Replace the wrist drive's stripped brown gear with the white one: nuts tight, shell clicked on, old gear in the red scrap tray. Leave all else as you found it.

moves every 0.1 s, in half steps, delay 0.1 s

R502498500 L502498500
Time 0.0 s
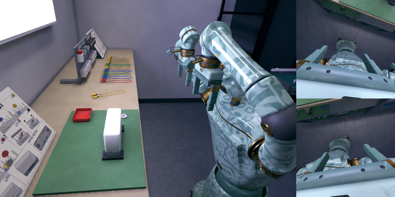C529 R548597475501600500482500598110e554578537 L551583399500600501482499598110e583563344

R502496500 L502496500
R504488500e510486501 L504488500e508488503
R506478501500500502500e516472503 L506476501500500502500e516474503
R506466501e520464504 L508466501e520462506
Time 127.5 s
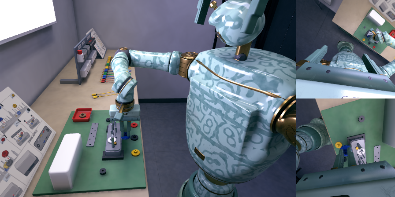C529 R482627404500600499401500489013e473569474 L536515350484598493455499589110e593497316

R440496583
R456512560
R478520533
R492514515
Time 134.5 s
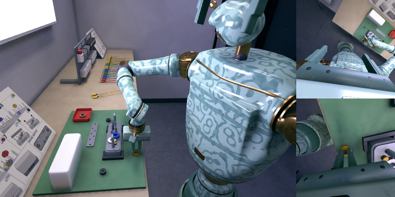C529 R495656407500600500401500489013e476585475 L536515351484598493455499589110e593497316

hold
R501496502
R501488502e496486501
R495466504
R488442508
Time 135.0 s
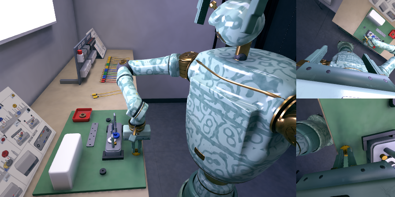C529 R494654408500600500401500489013e475583475 L536515351484598493455499589110e593498316

R478426516
R469418523
R463420525
R456424529
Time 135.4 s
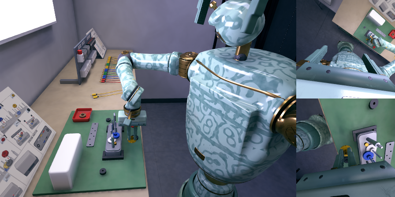C529 R488638411500600499401500489013e476574481 L536515351484598493455499589110e593498316

R443440536
R433458543
R427478545
R430496542
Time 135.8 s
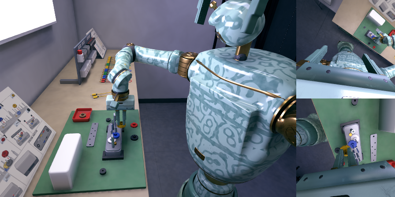C529 R475626419501600499401501489013e480567491 L536515351484598493455499589110e593498316

R452512530
R477520515
R493514506
R498504501
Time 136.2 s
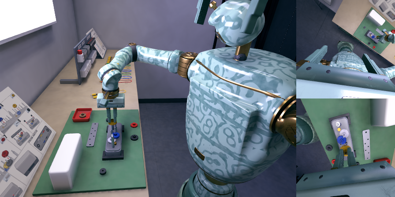C529 R466629425501600499401500489013e482567495 L536515351484598493455499589110e593498316

hold
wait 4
R500500500
R498502499
R498506499e496494495
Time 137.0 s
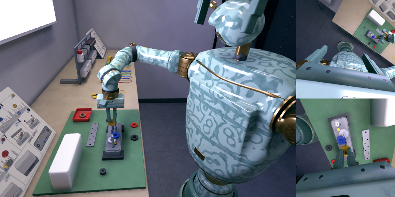C529 R466629425500600499401500489013e482568495 L536515351484598493455499589110e593498316

R500508500
R500508500
R502510499
R502510501
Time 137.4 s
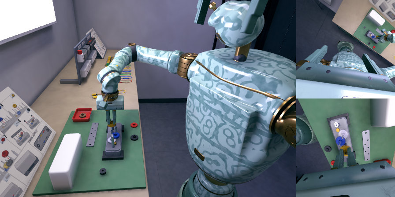C529 R465631424500600499401500489013e482567495 L536515351484598493455499589110e593498316

R501510502
R500512500
R502512499
R502510499
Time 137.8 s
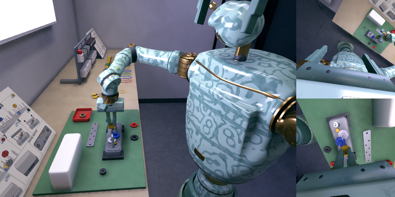C529 R465634424500600499401500489013e482568495 L536515351484598493455499589110e593498316

R500510500
R500510500
R502510499
R502510499
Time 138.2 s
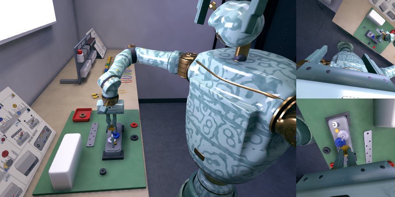C529 R465636424500600499401500489013e482570494 L536515351484598493455499589110e593498316

R500510500
R500510500
R502510499
R502510501
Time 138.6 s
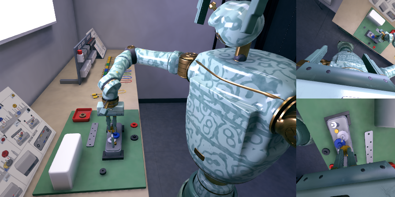C529 R465639424500600499401500489013e481571494 L536515351484598493455499589110e593498316

R500510500
R500510500
hold
hold
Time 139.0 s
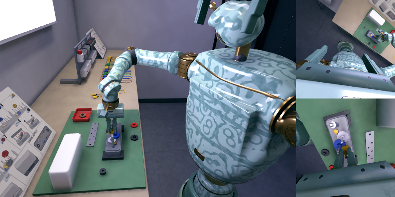C529 R465641424500600499401500489013e481572494 L536515351484598493455499589110e593498316

hold
R500502500502500499515
hold
hold
hold
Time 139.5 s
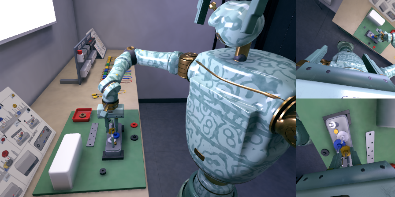C529 R465641424501600500401501489028e481572493 L536515350484598493455499589110e593498316

R502484499
R502448501
R516430506
R550446515
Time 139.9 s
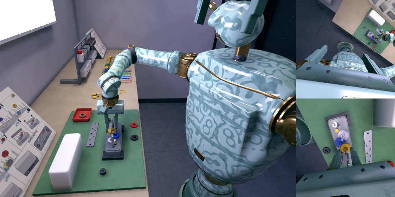C529 R466634425500600500401500489028e481570494 L536515350484598493455499589110e593498316

R575480523500500500500
R584522527
R577556525
R561578519e511528509
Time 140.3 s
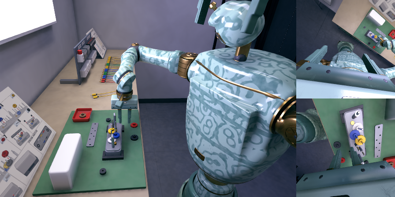C529 R482634430500600500401500489028e486569501 L536515351484598493455499589110e593498316

R545582513e505526503
R533566508
R522544506
R511518503
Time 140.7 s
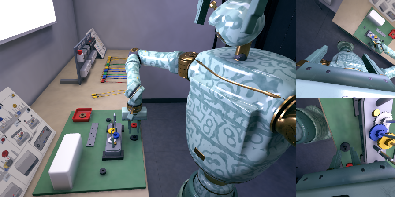C529 R491649432501600500401501489028e487575502 L536515351484598493455499589110e593498316

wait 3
R500500500
hold
hold
R500516500
